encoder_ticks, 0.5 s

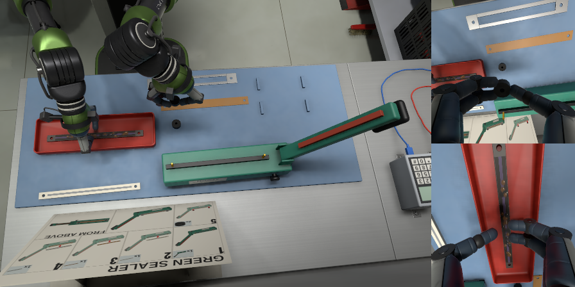R joints -23 6 90 -17 -59 -153, 542 -56 904, 0 0 -100, -100 1 0, 16, tips 0 -17 129, 12 16 131, -12 16 131. L joints -15 10 103 -42 -108 -104, 513 176 1008, -1 -1 -100, 23 97 -1, 16, tips 0 17 129, 12 -16 130, -12 -15 130. Torso joints 757. Base. Camera 872 194 1756, -31 9 -95, 9 99 6
1786,2119,3068,1851,1373,311,16,0,-17,129,12,16,131,-12,16,131,1875,2158,3219,1567,814,869,16,0,17,129,12,-16,130,-12,-15,130,757,0,0,2048

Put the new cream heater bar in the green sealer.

1910,2275,2898,1946,1417,160,16,0,-16,129,12,15,131,-12,15,131,1875,2158,3220,1567,814,868,1,0,9,125,12,-8,125,-12,-9,127,757,0,0,2048
